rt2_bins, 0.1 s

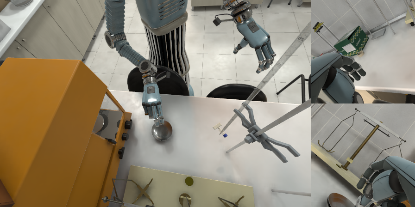R 456 -337 996, 45 -21 -87, 78 -39 50, 44, tips 16 59 127, 26 120 127, 6 119 127, -10 63 71, -21 61 63. L 491 110 1092, 0 0 -100, -100 0 0, 108, tips 16 -23 126, 25 -155 127, 7 -155 127, -11 -156 122, -28 -156 103. Camera 713 -407 1651, -45 13 -89, 53 84 -14

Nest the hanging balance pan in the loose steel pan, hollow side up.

0 123 131 135 127 130 128 123 128 128 128 128 128 128 128 128 128 128 128 128 128 128 128 128 128 128 128 128 128 0 128 128 128 128 128 128 128 128 128 128 128 128 128 128 128
